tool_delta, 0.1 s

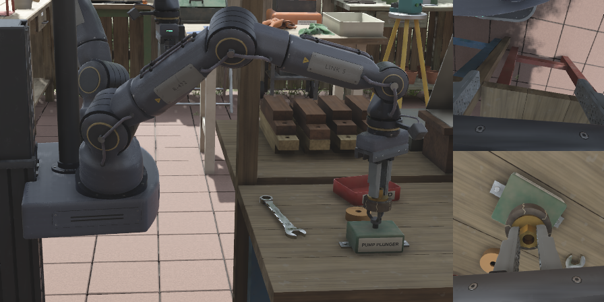R 318 506 1413, 0 100 0, -77 0 -64, 18. L -149 364 1928, 0 100 0, -20 0 98, 110. Base. Camera 629, 1 29 96, 100 -2 0

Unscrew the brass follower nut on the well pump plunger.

R499500501500500495482 L500500500 B500500500
